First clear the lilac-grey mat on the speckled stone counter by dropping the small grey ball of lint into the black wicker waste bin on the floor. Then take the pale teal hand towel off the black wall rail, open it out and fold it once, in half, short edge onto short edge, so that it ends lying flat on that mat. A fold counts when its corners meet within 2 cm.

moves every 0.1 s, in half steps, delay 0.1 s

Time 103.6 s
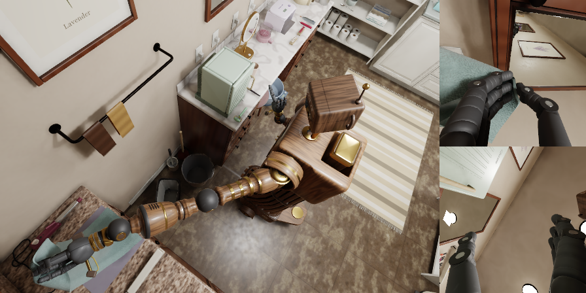C565 R613765468459410518528469409126t500425645i523574647m500574647r477574647e715817423 L384707239416487448511401507002t500511646i523491647m500491647r477494647e510737300

hold
hold
hold
hold
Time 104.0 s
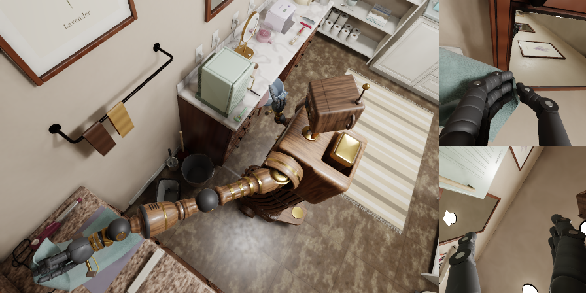C565 R613765468459410518528469409126t500425645i523574647m500574647r477574647e715817423 L384707239416487448511401507002t500511646i523491647m500491647r477494647e510737300

hold
hold
hold
hold
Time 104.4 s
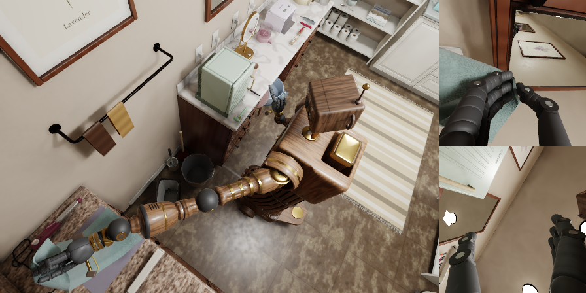C565 R613765468459410518528469409126t500425645i523574647m500574647r477574647e715817423 L384707239416487448511401507002t500511646i523491647m500491647r477494647e510737300

L500516500502500498500
L500534500504498496500
L500548500504496492500
L500554500504496492500
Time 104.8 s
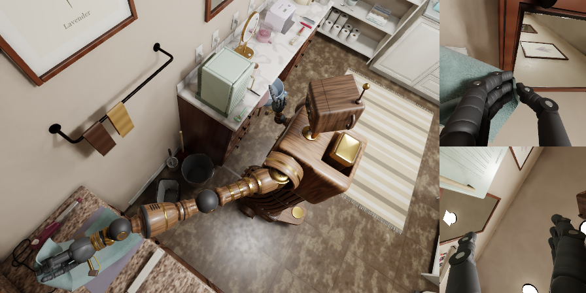C565 R613765468459410518528469409126t500425645i523574647m500574647r477574647e715817423 L384712239416490447509401505002t500511646i523491647m500491647r477494647e510740300

L502556502504498492500
L502558502504500492500
L502558502506500492500
L500556502506502492500
